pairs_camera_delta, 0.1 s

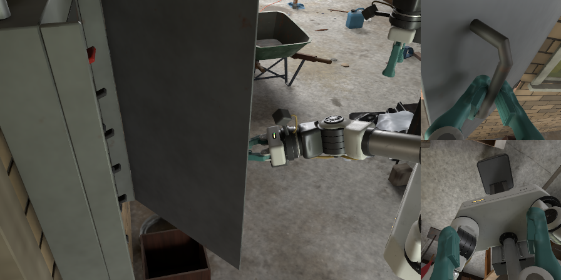R 411 -171 857, 1 80 60, 55 -50 67, 72. L 56 23 779, -97 16 16, 4 -60 80, 2. Camera 2053, 0 -80 -60

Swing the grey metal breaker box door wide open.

R: position x=+3 y=+1 z=-2 rotation rx=+0.1 ry=-0.1 rz=+0.1 | L: position x=+21 y=-17 z=+24 rotation rx=+0.1 ry=+1.2 rz=+1.4 grip=-2
